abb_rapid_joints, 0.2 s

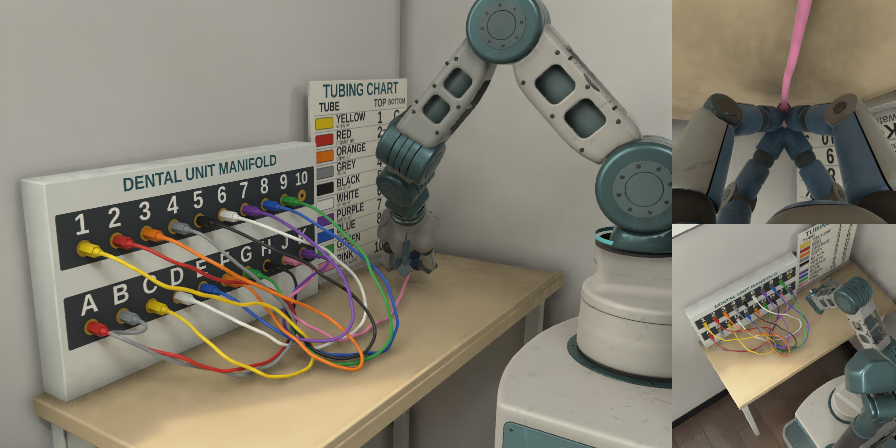R joints 74 -85 35 116 44 10 14, 532 -314 865, 32 -64 -70, 85 -13 50, 4, tips 0 -14 155, 14 0 155, 0 9 153, -8 0 153. Torso joints 559. Camera -70 745 1212, 58 -79 -23, -81 -59 -1
MoveAbsJ [73.9,-84.5,35.0,116.4,44.0,9.5,13.9], vmax, fine, tool0;
g_MoveTo 4.0;
Set_thumb [0.0,-13.9,155.0];
Set_index [14.2,0.0,155.2];
Set_middle [0.0,9.1,152.7];
Set_ring [-8.2,0.0,152.6];
Set_torso [559.3];

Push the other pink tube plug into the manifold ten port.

MoveAbsJ [75.7,-87.4,25.6,121.5,43.1,10.6,8.7], vmax, fine, tool0;
g_MoveTo 0.0;
Set_thumb [0.0,-4.9,150.0];
Set_index [-1.8,0.0,146.2];
Set_middle [0.0,0.1,146.7];
Set_ring [1.8,0.0,146.6];
